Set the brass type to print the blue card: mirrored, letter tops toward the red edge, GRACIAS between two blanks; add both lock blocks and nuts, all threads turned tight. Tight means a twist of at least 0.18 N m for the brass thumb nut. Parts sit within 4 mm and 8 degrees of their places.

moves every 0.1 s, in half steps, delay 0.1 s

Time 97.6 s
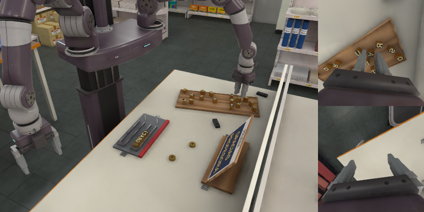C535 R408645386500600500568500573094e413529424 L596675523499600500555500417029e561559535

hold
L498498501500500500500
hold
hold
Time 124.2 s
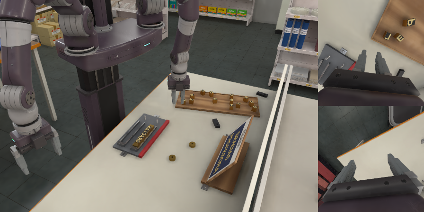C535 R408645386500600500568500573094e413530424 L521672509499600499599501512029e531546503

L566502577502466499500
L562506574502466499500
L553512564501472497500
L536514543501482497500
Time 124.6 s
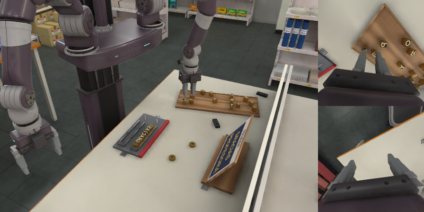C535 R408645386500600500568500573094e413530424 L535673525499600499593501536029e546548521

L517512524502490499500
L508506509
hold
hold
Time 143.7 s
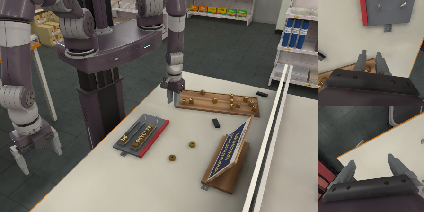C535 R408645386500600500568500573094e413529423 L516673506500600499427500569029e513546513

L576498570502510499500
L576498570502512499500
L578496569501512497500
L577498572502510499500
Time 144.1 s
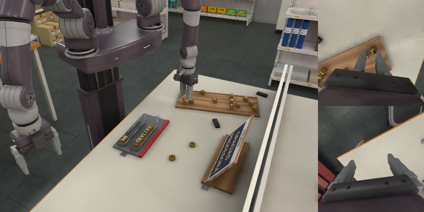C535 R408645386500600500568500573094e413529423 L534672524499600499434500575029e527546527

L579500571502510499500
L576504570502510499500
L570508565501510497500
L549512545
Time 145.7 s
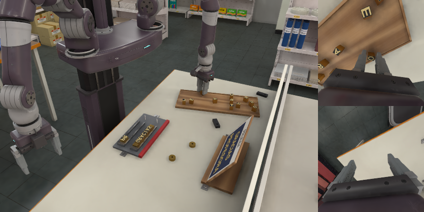C535 R408645386500600500568500573094e413529423 L551680539499600500442500582029e544554542

L499502503499500498471
hold
hold
hold
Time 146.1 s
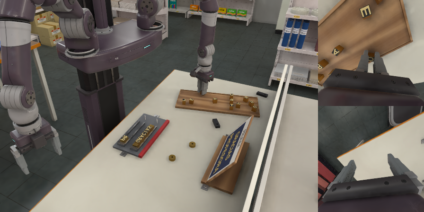C535 R408645386500600500568500573094e413529423 L551681539500600500442500582019e543554542

hold
hold
hold
L498500501
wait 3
Le503500498
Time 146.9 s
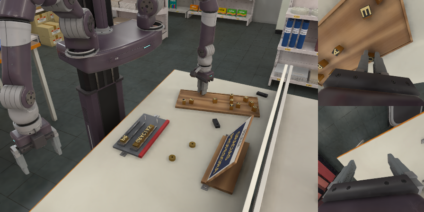C535 R408645386500600500568500573094e413529423 L551681539500600500442501581019e543554542

Le503500498
hold
Le514498496
L498494501
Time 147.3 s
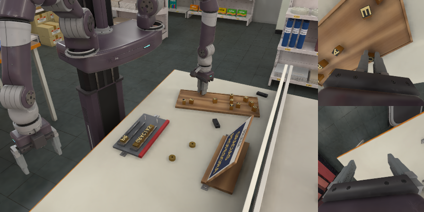C535 R408645386500600500568500573094e413529423 L551681539500600500442500582019e543554542

L498482501
L499468503
L499458503
L492458495500506500500
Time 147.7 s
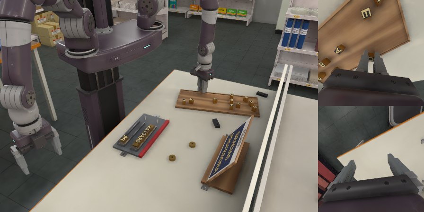C535 R408645386500600500568500573094e413529423 L551676539500600499442501582019e543548542

L479468480500518500500
L458482462501536502500
L432492439501558502500
L412498422498576501500
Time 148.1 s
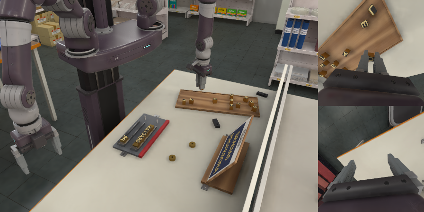C535 R408645386500600500568500573094e413529423 L543670531500600501466499594019e534544535

L403500414498584501500e435500418
L400500414497586502500
L402502413497586502500
L401502415498586501500
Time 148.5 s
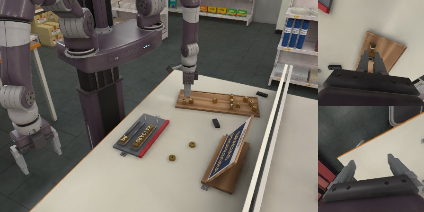C535 R408645386500600500568500573094e413529423 L524670513501600501521499598019e515544519

L400502414499588503500
L399502412498588504500
L400504414498586504500
L402502413498586504500
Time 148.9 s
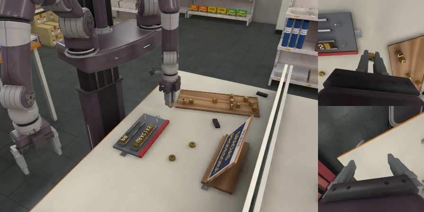C535 R408645386500600500568500573094e413529423 L503670493501600501576499565019e498544501

L401502411499588503500
Re499502498 L402502413499586503500e418510447
L402502413499586503500
L398500410498588504500
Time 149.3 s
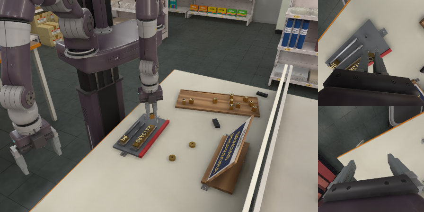C535 R408645386500600500568500573094e413529423 L482671474501600501600499509019e481546488

L412504422499576503500
L436510441499558503500
L461512463498536501500
L483510484498516501500
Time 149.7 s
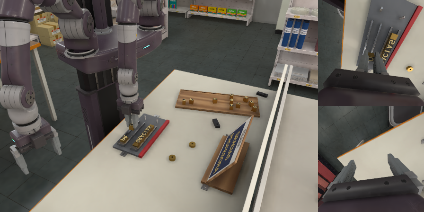C535 R407645386500600500568500573094e413529423 L465672459500600501591500458019e471551486

hold
hold
hold
hold
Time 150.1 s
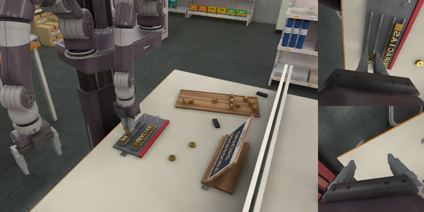C535 R408645386500600500568500573094e413529423 L464673458500600500589500454019e471552486

Re496498490 L496508498
L493516497
L496520498
L498522501
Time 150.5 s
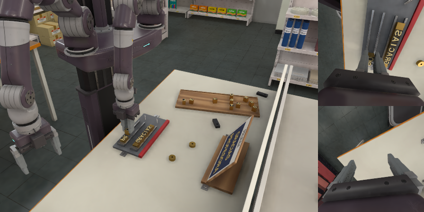C535 R408645386500600500568500573094e413528422 L463676457500600501589500455019e470555485

L497518499
L497514499
L498508497
L498504497
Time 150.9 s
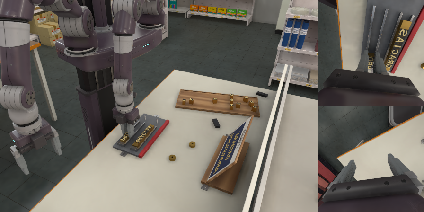C535 R408645386500600500568500573094e413528422 L462680456500600501589500455019e470559484

hold
L498500497
hold
hold
L500498500500500500500
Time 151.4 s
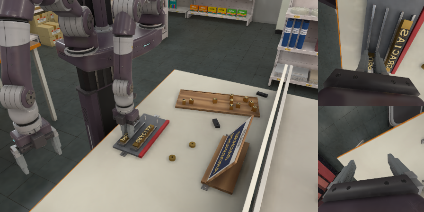C535 R408645386500600500568500573094e413528422 L462680456500600501589500455019e469559484

hold
hold
hold
L499498503
hold
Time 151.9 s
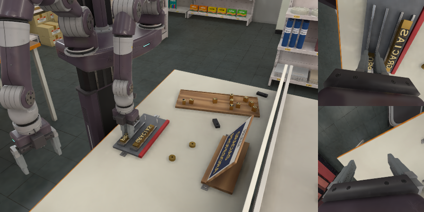C535 R408645386500600500568500573094e413528422 L462680456500600501589500455019e469559484

hold
hold
L501498502500500500510
L499498498
L498500497498500501500
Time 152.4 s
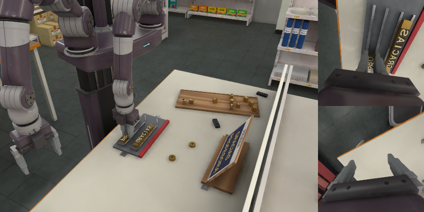C535 R408645386500600500568500573094e413528422 L462680456500600501589500455029e470559484

hold
hold
L499496503
L499494503
L499484503
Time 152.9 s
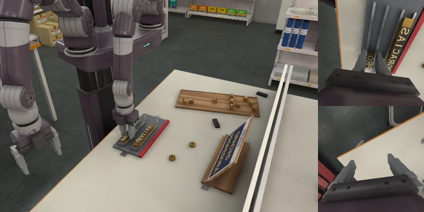C535 R408645386500600500568500573094e413528422 L462680455500600500589500455029e470559484

L502474503
L505466504
L512466509
L535478518500498500500
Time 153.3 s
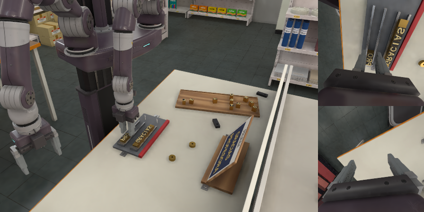C535 R408645386500600500568500573094e413528422 L463673456500600500589500455029e471553485

L563490529500498500496
L589496542500498500500
L605498548
L611500551500496500500
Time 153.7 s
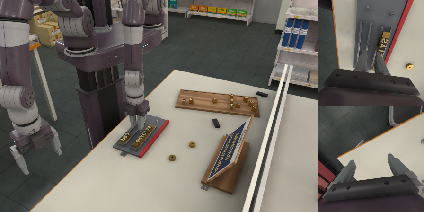C535 R408645386500600500568500573094e413528422 L478672462500600500590500456025e483549486

L612498553
L611498551
L612500553501498497500
L612500553501496497500
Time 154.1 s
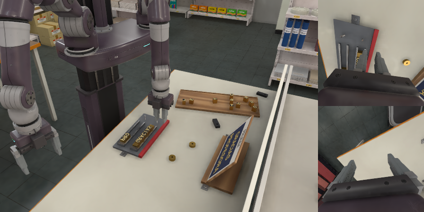C535 R408645386500600500568500573094e413528422 L503672473499600500591500458025e503547489

L612498553500496500500
L613498550500496500500
L615500549
L614500552499498498500
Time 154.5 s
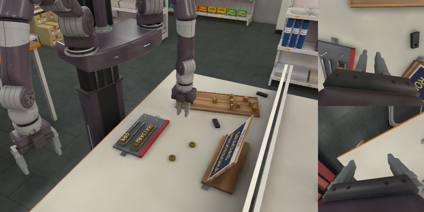C535 R408645386500600500568500573094e413528422 L528672484499600500592500460025e524547498

L614498552499496498500
L616498551
L616500551502498499500
L616500551502498499500
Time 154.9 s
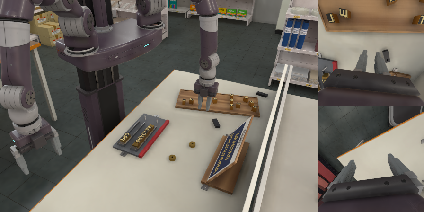C535 R408645386500600500568500573094e413528422 L552672494499600499593500462025e541548510

L617500553501496497500
L617498553501496497500
L613500550
L601504546501498497500
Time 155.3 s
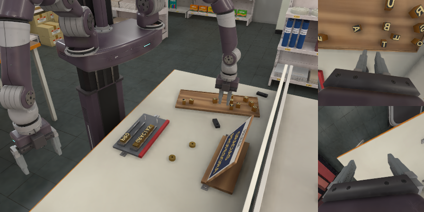C535 R408645386500600500568500573094e413528422 L577672505499600500593501464025e552553522

L582510539501498497500
L553512526
L526512512
L510506505
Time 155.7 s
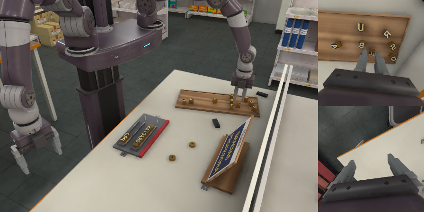C535 R408645386500600500568500573094e413528422 L593675512500600500594500465025e557560527

hold
hold
L498498501500498500500
L493488500500494500500
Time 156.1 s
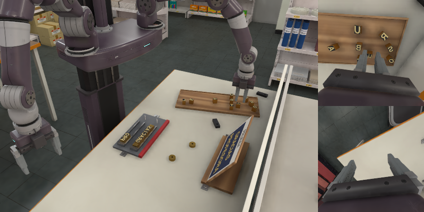C535 R408645386500600500568500573094e413528422 L593675512500600500594500466025e557560528

L480474498500488500504
L451460493500470500500
L425456490500452500500
L414466490500444500500
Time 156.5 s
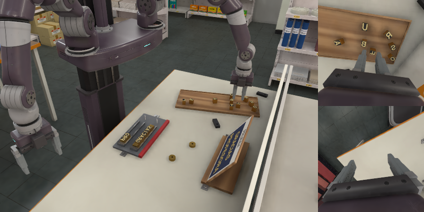C535 R408645386500600500568500573094e413528422 L586669511501600500598499482029e553550525

L415478489501446502500
L441490492501462502500
L468498498499480503500
L487500501499492503500
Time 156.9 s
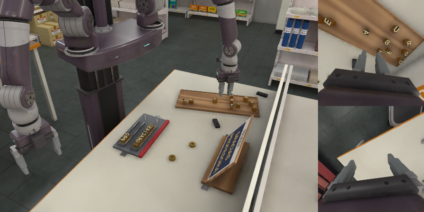C535 R407645386500600500568500573094e413528422 L571665508501600500599499515029e548544522

L497500502
hold
hold
L507498503500504500500
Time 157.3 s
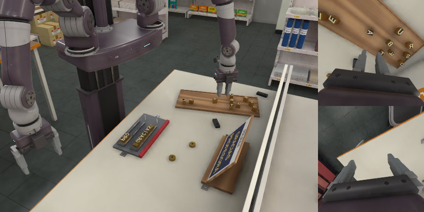C535 R408645386500600500568500573094e413528422 L570665508500600500599500517029e547544522

L519500505500512500496
L546508509500530500500
L569516514499548498500
L580530516497556499500
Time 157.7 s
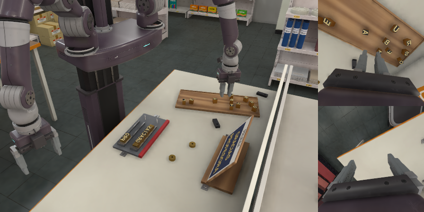C535 R407645386500600500568500573094e413528422 L577667509500600500600500501025e551548524

L578538516500554500500
L556536510500538500500
L529526505499522498500
L509514504
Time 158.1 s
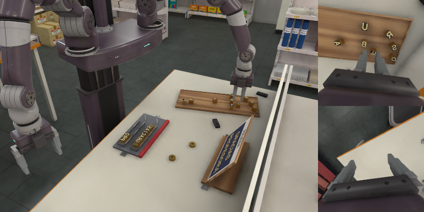C535 R408645386500600500568500573094e413528422 L591674511499600500595501468025e557559527

hold
hold
hold
L500506500
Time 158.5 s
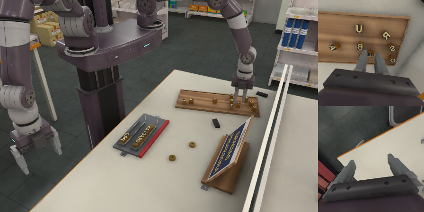C535 R408645386500600500568500573094e413528422 L592675512500600500594500466025e557560527

L500512500
L498516501
L499518503
L499516503
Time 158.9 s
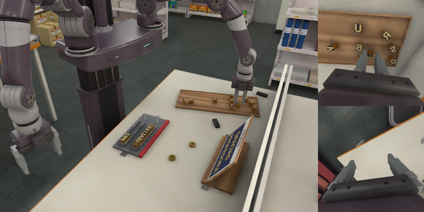C535 R408645386500600500568500573094e413528422 L592678511500600500594500466025e557563527

L499510503
L498506501
L498502501500500500475
hold
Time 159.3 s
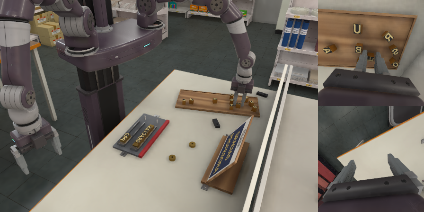C535 R408645386500600500568500573094e413528422 L592681511500600500594500466025e557565527

hold
hold
hold
hold
L501496502
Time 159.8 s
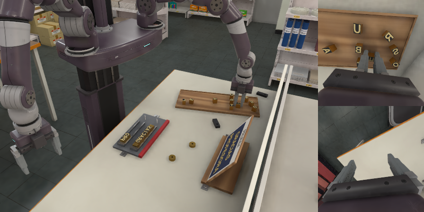C535 R408645386500600500568500573094e413528422 L592681511500600500594500466019e557565527

L501486502
L499474503
L497462502
L496454500
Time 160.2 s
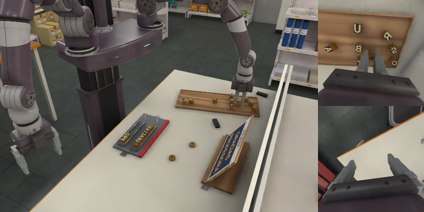C535 R408645386500600500568500573094e413528422 L592677511500600500594500466019e557560527

L481462495
L461476486500502500500
L432488474
L407494463500502500500
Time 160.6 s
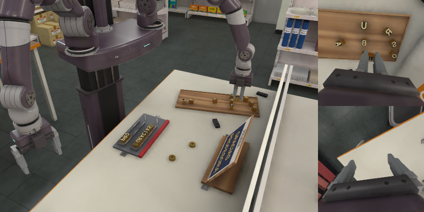C535 R408645386500600500568500573094e413528422 L586670509501600500594499465019e553552524

L393498460501504502500
L385498458499504503500
L384498456
L384498456498502501500
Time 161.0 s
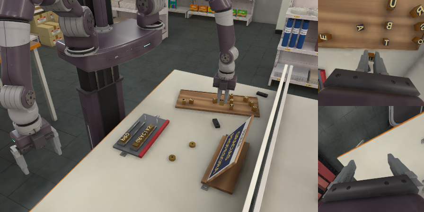C535 R408645386500600500568500573094e413528422 L563670500501600500593499463019e542547513

L384500456498504501500
L387500457499504503500
L385500458501504502500
L387498457
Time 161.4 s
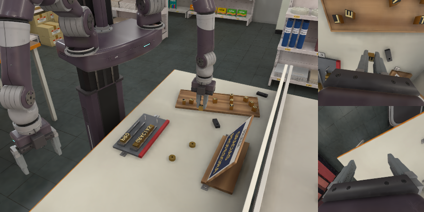C535 R408645386500600500568500573094e413528422 L538670490501600500592499461019e526545501

L386498455498502501500
L384500456498504501500
L385500458
L386500455500502500500
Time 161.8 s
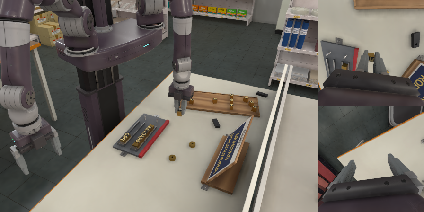C535 R408645386500600500568500573094e413528422 L512670480501600500591500459019e506544491

L386498455500504500500
L386498455
L386500455499502503500
L387502457499504503500
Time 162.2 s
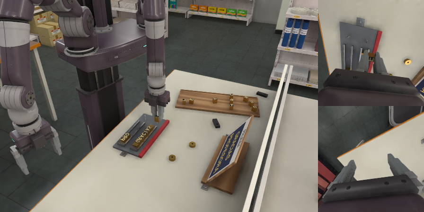C535 R408645386500600500568500573094e413528422 L488670470501600500590499457019e485546487

L398504460
L414506466
L442510479
L470512490498502501500
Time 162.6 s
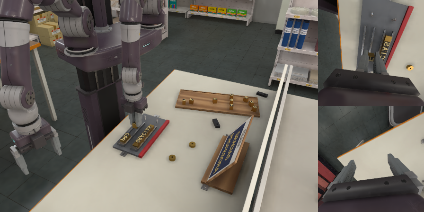C535 R407645386500600500568500573094e413528422 L467672462501600500589500455019e472550487

hold
L498500501
hold
hold
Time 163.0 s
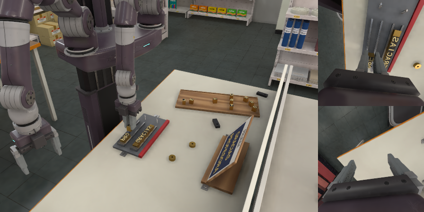C535 R408645386500600500568500573094e413528422 L465673461500600500589500455019e471551486

L500508500
L500516500
L500520500
L500522500
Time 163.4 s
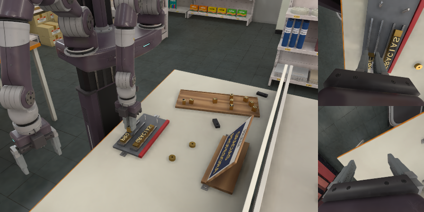C535 R408645386500600500568500573094e413528422 L465676461500600500589500455019e471554486

L497518499
L497512499
L497508499
L499506498
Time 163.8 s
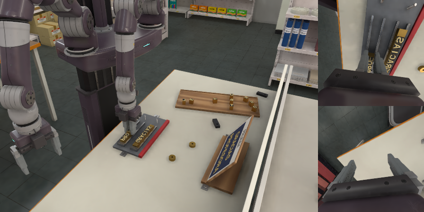C535 R408645386500600500568500573094e413528422 L464680460500600500589500455019e470557485

L499502498
hold
hold
hold
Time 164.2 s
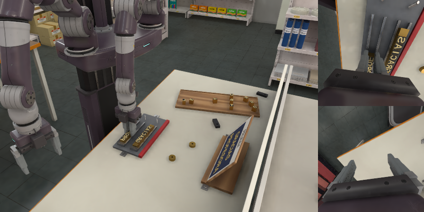C535 R408645386500600500568500573094e413528422 L464680460500600500589500455019e470558485

L500498500498500501510
hold
hold
hold
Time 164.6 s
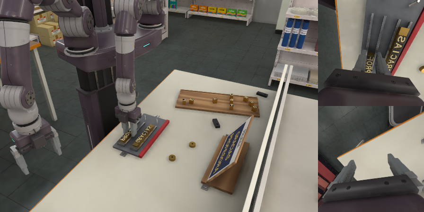C535 R408645386500600500568500573094e413528422 L464680459500600500589500454029e471558485

hold
L499496503
L499490503
L499480503
L503472505
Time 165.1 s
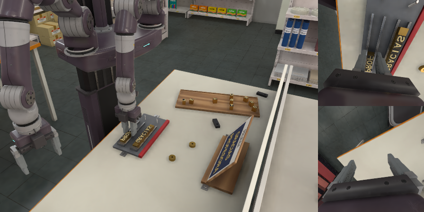C535 R408645386500600500568500573094e413528422 L464678459500600500589500455029e471556485

L508464509
L524470523
L545482543502498499500
L564492559
